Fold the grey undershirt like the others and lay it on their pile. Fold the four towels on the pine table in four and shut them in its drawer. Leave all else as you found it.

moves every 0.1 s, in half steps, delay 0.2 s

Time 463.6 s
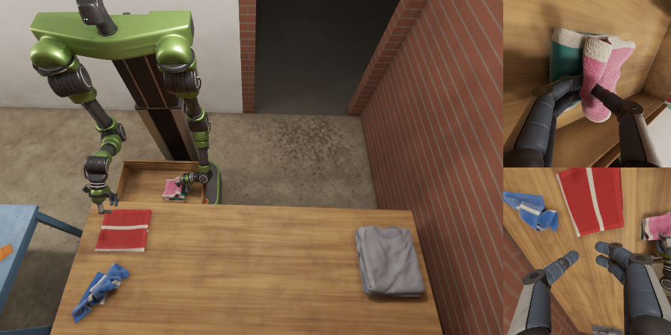C562 R337796351500598479519521596024t500479645i512520646m488520647e320791450 L386900421445583498417445503003t500511645i512491645m488491645e430790467

hold
Lm500517492
Lt500484491i500510496m500509496
Lt500502498i500495500m500494500
Lt500515501i500484502m500484502
Lt500517501i500482501m500482502
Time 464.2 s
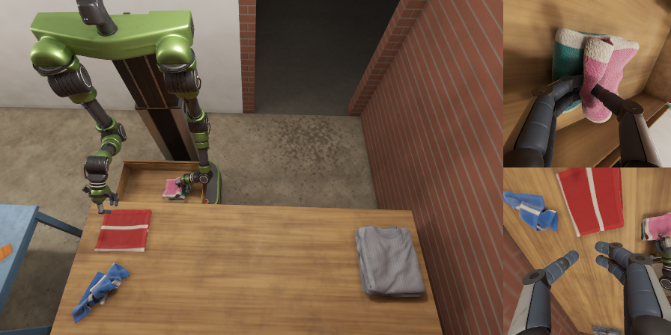C562 R337796351500598479519521596024t500479645i512520646m488520647e320791450 L387901421445584499416446503003t500511645i512491645m488491645e430790466

Lt500517501i500484501m500483502
Lt500507500i500493500m500493500
Lt500501500i500499500m500499500
hold
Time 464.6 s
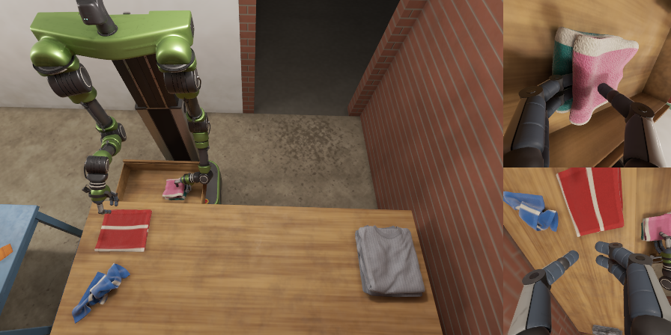C562 R337796351500598479519521596024t500479645i512520646m488520647e320791450 L387901421445584499416445503035t500527646i512474646m488475647e430790466

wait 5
L503498501
L508492502
L517484500
L526474502
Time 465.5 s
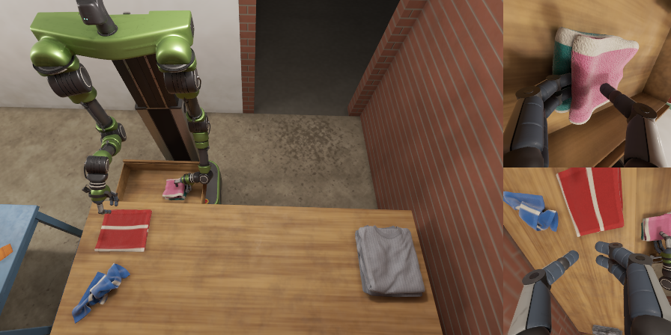C562 R337796351500598479519521596024t500479645i512520646m488520647e320791450 L387900421445584499416445503038t500528646i512473647m488473647e430790466

L533464502
L538456503499500496500
L538448503500500490500
L536442503500500486500
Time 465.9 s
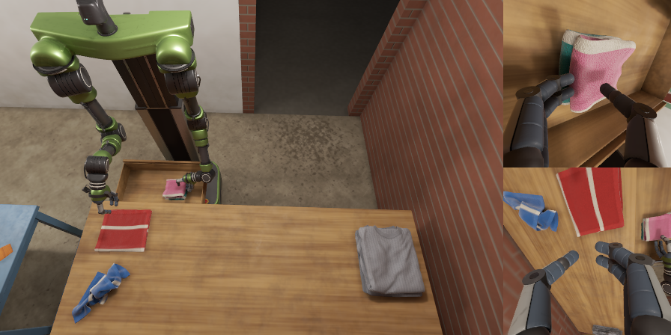C562 R337796351500598479519521596024t500479645i512520646m488520647e320791450 L391896421445584499416445503038t500528646i512473647m488473647e427789470

L528438503500500483500
L521438503499500481500
L514438500500498478500
L511436498497498478500
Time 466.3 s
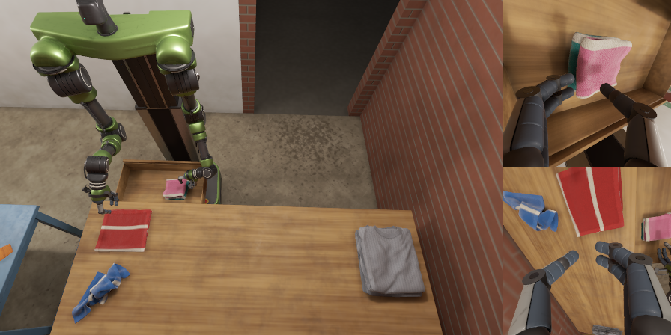C562 R337796351500598479519521596024t500479645i512520646m488520647e320791450 L397886421452588499412452503038t500528646i512473647m488473647e422787480

L508434494496498476500
L507434493496498476500
L506434491496498476500
L503434491497498478500
